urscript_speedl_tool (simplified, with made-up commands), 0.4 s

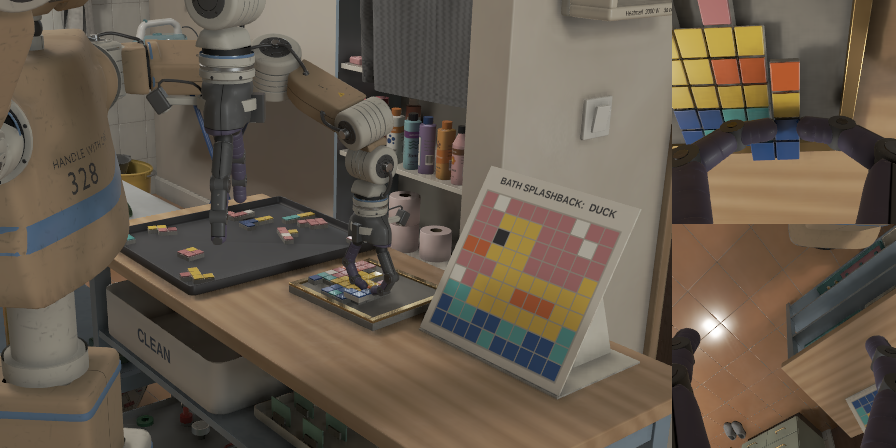R -115 330 1038, 0 100 0, 6 0 100, 126, tips 0 -74 146, 0 74 147. L 65 646 1566, 0 100 0, 66 0 -75, 13, tips 0 17 130, 0 -13 131. Base. Camera 688, 0 32 95, 100 -1 0

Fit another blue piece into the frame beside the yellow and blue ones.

right: speedl(in_tool([0.000, 0.000, 0.000, 0.00, 0.00, 0.00]), a=5)
right: rq_move(0)
right: set_thumb([0.000, 0.000, 0.000])
right: set_index([0.000, 0.000, 0.000])
left: speedl(in_tool([0.000, -0.004, 0.000, 0.00, 0.00, 0.00]), a=5)
left: rq_move(255)
left: set_thumb([0.000, 0.000, 0.000])
left: set_index([0.000, 0.000, 0.000])
set_base([0.000, 0.000, 0.000])
